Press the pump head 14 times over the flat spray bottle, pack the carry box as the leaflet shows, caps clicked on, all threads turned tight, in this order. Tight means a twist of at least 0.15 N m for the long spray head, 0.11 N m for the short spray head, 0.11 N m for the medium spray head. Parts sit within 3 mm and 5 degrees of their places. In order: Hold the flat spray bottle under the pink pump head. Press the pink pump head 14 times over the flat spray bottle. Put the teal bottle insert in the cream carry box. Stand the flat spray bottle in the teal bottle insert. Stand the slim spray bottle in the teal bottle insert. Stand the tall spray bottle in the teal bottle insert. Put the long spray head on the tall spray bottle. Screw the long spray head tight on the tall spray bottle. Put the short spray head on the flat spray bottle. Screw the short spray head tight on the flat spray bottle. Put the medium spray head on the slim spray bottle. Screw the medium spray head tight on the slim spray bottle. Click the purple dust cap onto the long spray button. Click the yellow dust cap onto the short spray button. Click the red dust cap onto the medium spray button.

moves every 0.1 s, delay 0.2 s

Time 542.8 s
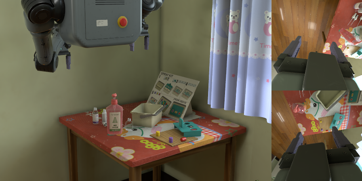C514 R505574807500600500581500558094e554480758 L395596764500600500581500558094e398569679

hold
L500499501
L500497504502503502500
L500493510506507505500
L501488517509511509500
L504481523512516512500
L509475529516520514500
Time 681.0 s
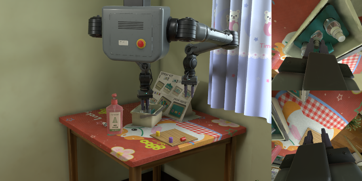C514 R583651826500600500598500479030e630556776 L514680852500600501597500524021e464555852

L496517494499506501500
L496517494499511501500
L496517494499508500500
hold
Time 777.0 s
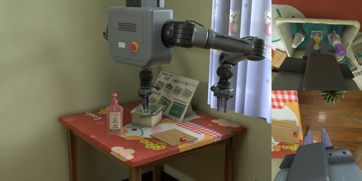C514 R620651749500600500576500435030e637556684 L515677852501600500549500587021e462554847

hold
hold
hold
hold
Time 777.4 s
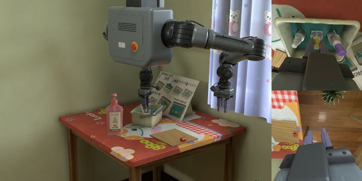C514 R620651749500600500576500435030e637556684 L515677852501600500549500587021e462554847

hold
hold
hold
hold
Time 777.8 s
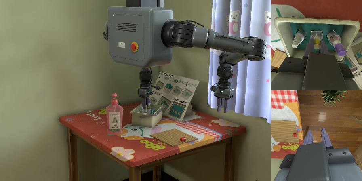C514 R620651749500600500576500435030e637556684 L515677852501600500549500587021e462554847

hold
hold
hold
hold
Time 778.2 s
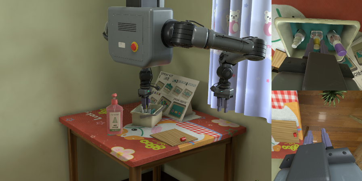C514 R620651749500600500576500435030e637556684 L515677852501600500549500587021e462554847

L499501500
L499503501
L499503501
L500503500500500500517
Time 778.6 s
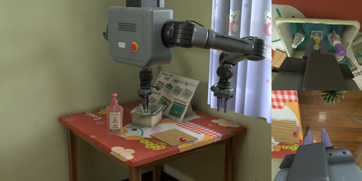C514 R620651749500600500576500435030e637556684 L515677852501600500549499587021e462555847

hold
hold
hold
hold
